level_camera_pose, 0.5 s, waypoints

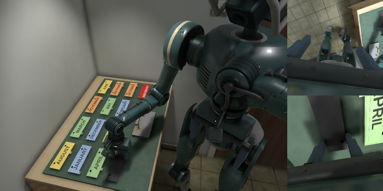R -124 834 567, 2 100 -1, -97 2 23, 49. L 167 424 312, 0 100 0, -71 0 70, 110. Base. Camera 862, -1 64 77, 100 2 0
R469708392502600499403502523049 L542606328500600500429500570110 B500500500

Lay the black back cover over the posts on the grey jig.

R474696404501600499403502523043
